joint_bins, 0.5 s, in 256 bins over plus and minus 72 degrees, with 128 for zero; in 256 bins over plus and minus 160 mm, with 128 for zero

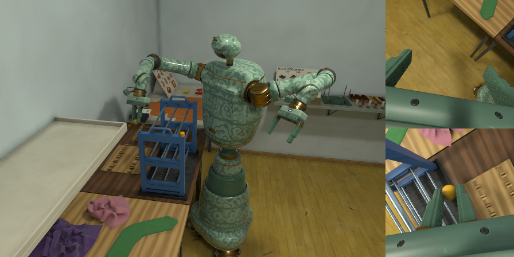R joints 112 27 -104 84 -105 77 8, 586 -95 360, 32 21 -93, 47 -88 -4, 20. L joints 72 145 -61 129 139 -60 -12, 243 527 442, 63 0 -78, -18 -97 -15, 110. Torso joints 387. Base. Camera 1157 1158 1004, -53 -71 -46, -81 59 2

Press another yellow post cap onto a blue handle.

127 99 136 92 138 129 96 0 128 128 128 128 128 128 128 255 128 128 128 128
